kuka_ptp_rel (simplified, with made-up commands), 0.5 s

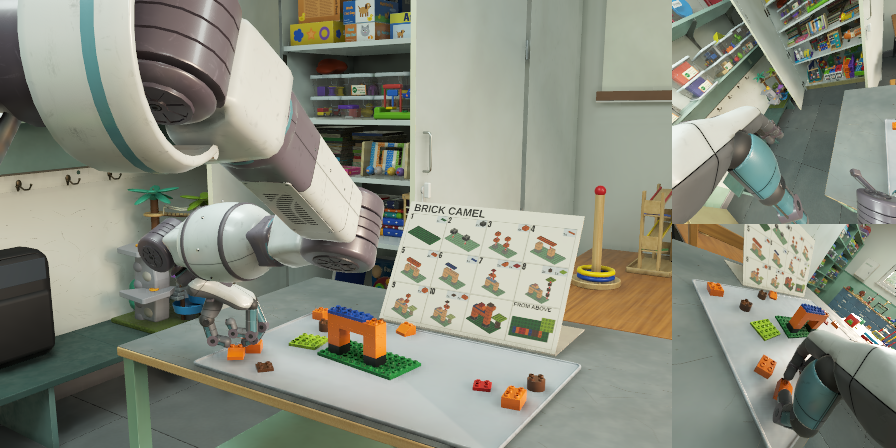R joints 75 12 -86 80 38 -114 144, 683 1 28, 2 -3 -100, 20 -98 3, 7, tips 24 38 133, 26 77 135, 9 54 88. L joints 94 51 -59 118 54 -106 73, 683 237 465, 0 0 -100, -93 -37 0, 119, tips 22 14 152, 30 -130 154, 6 -130 154. Torso joints 520. Camera -559 -514 522, 96 23 -18, 24 -97 -1

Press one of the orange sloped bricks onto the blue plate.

R: PTP_REL {A1 5.24, A2 9.69, A3 -3.82, A4 11.05, A5 -0.83, A6 3.73, A7 -11.47}
R: GRIP(0.0)
R: SET_thumb({thumb_x -0.1, thumb_y 3.4, thumb_z -0.9})
R: SET_index({index_x -0.1, index_y -3.0, index_z -0.7})
R: SET_middle({middle_x 0.0, middle_y 0.6, middle_z -4.5})
L: PTP_REL {A1 -0.02, A2 0.04, A3 0.01, A4 -0.02, A5 0.01, A6 0.06, A7 -0.03}
